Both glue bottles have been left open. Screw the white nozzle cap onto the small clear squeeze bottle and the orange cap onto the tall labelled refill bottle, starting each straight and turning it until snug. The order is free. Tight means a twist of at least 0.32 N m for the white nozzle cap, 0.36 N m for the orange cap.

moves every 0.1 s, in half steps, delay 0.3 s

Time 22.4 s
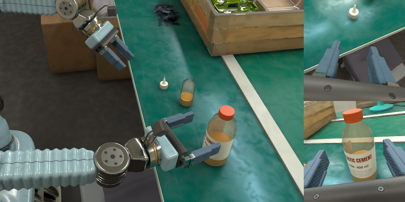C544 R528643375585508551552500414090e399635331 L490657450570565472463500407047e372634481

R485530625500478500500 L555498481e554508473
R497530621500480500500 L549498482502496499500e550506468
R503528611500484500500 L541496483502496499500e541506470
R506522591500486500500 L530496489e532508478
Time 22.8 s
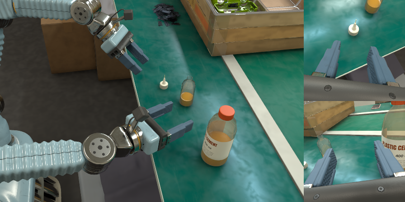C544 R521649397577508564564500423066e401635333 L502657447571565474466500406047e383636478

R501514560 L519496494499498498500e520506485
R499504529500496500500
hold
hold
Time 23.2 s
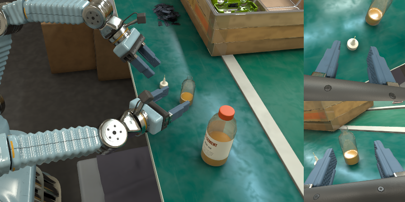C544 R522654414571509570570500429066e410636339 L508657444572565476468500405047e390637473

hold
hold
hold
hold
L498496501
